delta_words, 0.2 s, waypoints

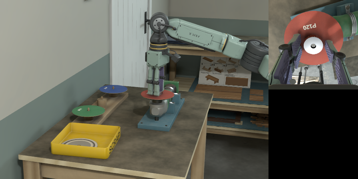R 90 460 1534, 0 100 1, 51 0 86, 48. Base. Camera 604, 0 29 96, 100 -1 0

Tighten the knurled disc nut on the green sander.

R right 0 ccw 5 B500500500
